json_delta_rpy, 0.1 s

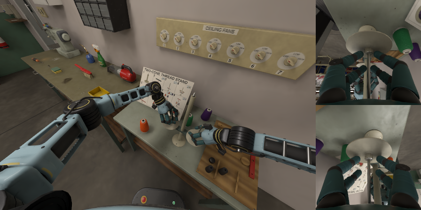R 413 -171 162, 47 40 -79, -65 76 0, 34, tips 18 -25 131, 19 25 131, -19 25 131, -19 -24 131. L 483 -53 164, -31 -54 -79, 87 -50 0, 21, tips 19 19 129, 19 -18 130, -19 -11 128, -19 13 128. Base. Camera 133 4 671, 68 6 -73, 8 -100 0

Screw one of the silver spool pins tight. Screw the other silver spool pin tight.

{"right": {"grip": 0.30}, "left": {"grip": 0.32, "thumb": {"thumb_x": -0.3, "thumb_y": -1.1, "thumb_z": -0.1}, "middle": {"middle_x": 0.0, "middle_y": -1.1, "middle_z": 0.0}, "ring": {"ring_x": 0.0, "ring_y": 1.3, "ring_z": 0.0}}}
